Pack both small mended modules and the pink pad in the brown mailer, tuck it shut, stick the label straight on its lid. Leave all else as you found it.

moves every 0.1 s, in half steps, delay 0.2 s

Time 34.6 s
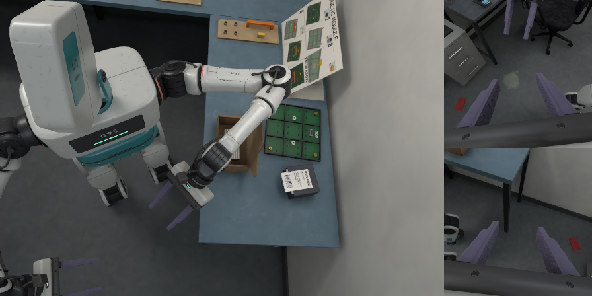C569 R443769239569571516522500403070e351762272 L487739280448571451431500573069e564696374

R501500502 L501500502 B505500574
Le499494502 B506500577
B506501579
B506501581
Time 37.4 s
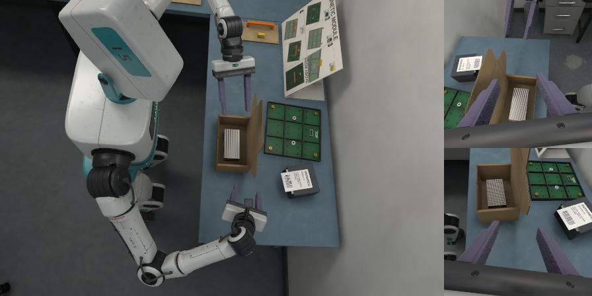C569 R555769307520571568596500472070e481762244 L541739366517571431403500476069e497695480

R581490518502474499500 L532514589500508500500
R587490523502476499500 L549524584500516500500
R583494524499480498500 L565532574500522500500
R557508527499488498500 L572534570501522502500
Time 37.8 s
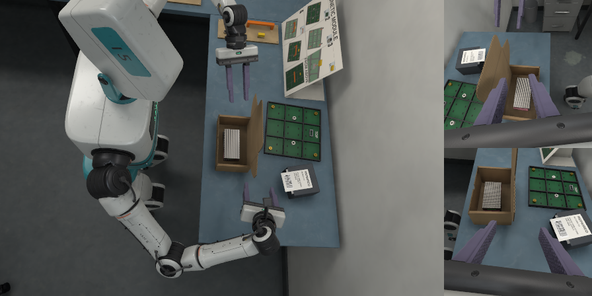C569 R568767310509570571599501487079e497757251 L545740381515570431402500479040e489702487

R526520528499496498500 L568532563502522499500e540504477
R507518519 L557540520502518499500
L544548472502512499500
L524542450501508498500
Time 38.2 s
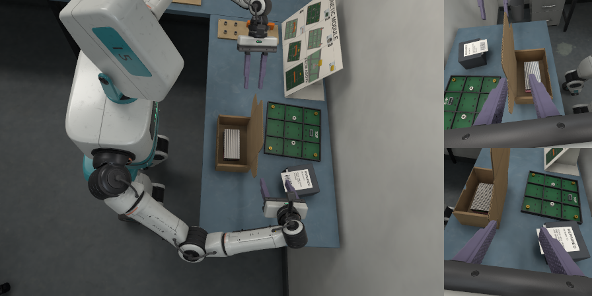C569 R580768316501569572600501498079e510750261 L560747397503570429400499496040e495706484

R502500499500500500500 L508526452
L501510473
hold
hold
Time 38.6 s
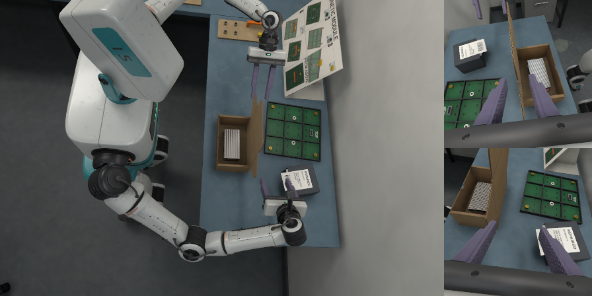C569 R581769317502569572600500497079e510751261 L566755389498570429400500503040e504708478

L500500500
hold
hold
R498500499
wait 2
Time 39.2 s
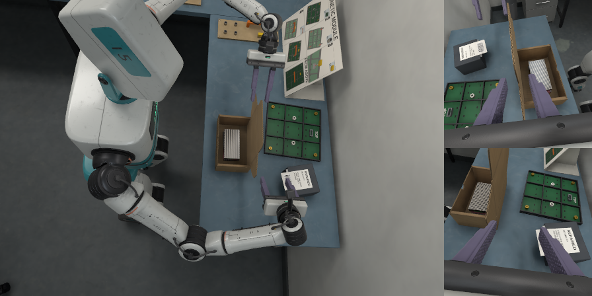C569 R581769317502569572600500498079e510750261 L566756388499571429400500502040e504708477

hold
R498508509 L499512488501500502500
R496518518 L497524474
R496526526 L500532467
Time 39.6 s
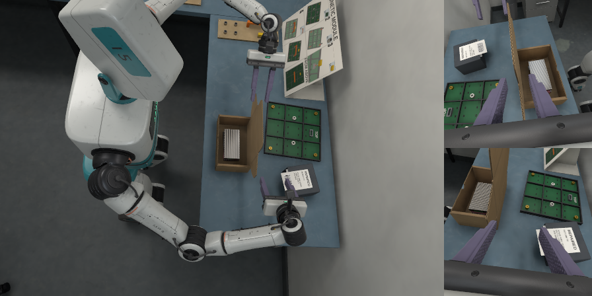C569 R580769317502569572600500498079e510751261 L566756387499571429400500502040e504708477

R495526528 L499534465
R494526526e493522514 L500532469
R495522522 L499526473500500500460
R499512513 L500514485
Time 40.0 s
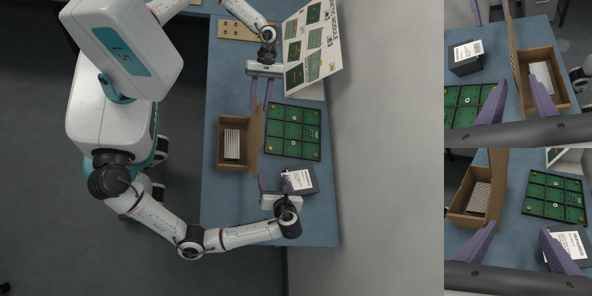C569 R579775323501569572600500498079e509754262 L566763380498571429400499503040e508710475

hold
hold
L500500500
hold
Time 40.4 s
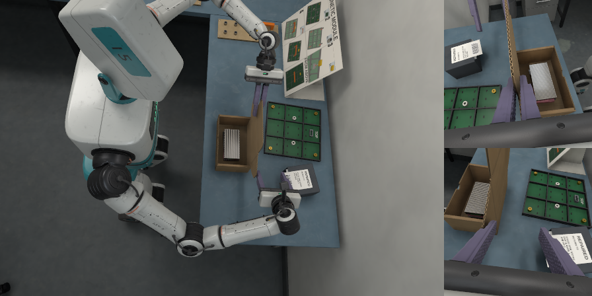C569 R579777325502569572600500498079e508756264 L566765378498571429400500502003e509711473

R496500499
R482504496
R468508496
R455510503
R450510515
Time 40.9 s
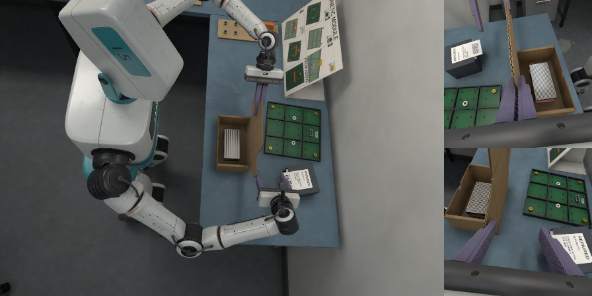C569 R577777325502569572600500498079e507757263 L566765378498571429400500502002e509711473

R452508531
R459504542
R470502551
R477502556500498500500
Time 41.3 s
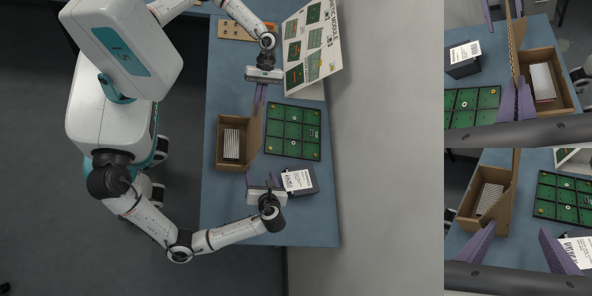C569 R568779328502569572600500497079e500762260 L565765377497571429400500504002e509711473

R488504555500496500500
R501504551500494500466e517508535
R508502546500494500500
R508502537500494500460
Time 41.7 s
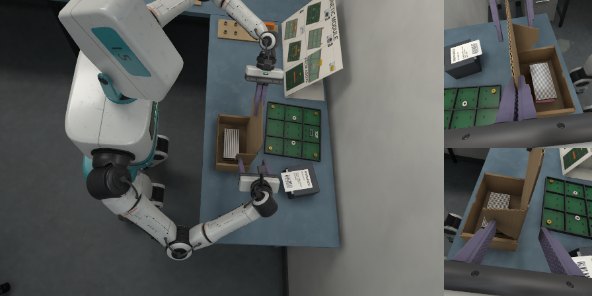C569 R563779339501570572600500498079e500765263 L566765378498571430400499503002e509711473

R506502521500496500460
R503500505502500499460
R502500499501502498460
hold
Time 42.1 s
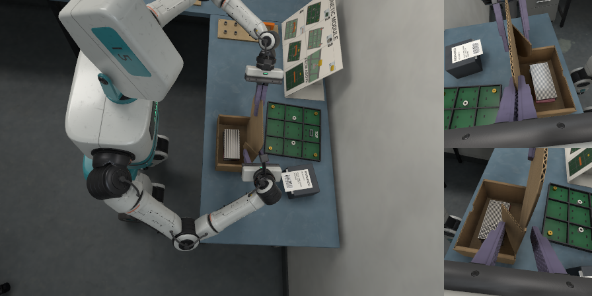C569 R564780347497570571600500503040e504765269 L566765378498571429400500502002e509711473

R500500500500500500500
hold
hold
L501500502500500500522
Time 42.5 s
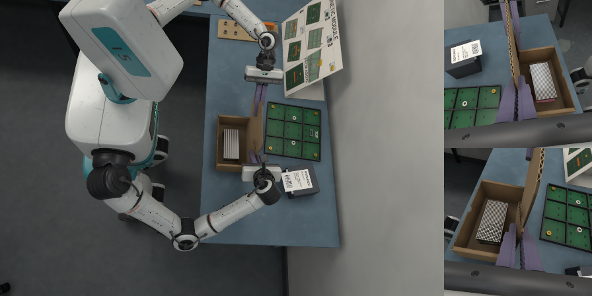C569 R564780347499570572600500502007e504765269 L565765377498571429400499503002e509711473

hold
hold
hold
hold
hold
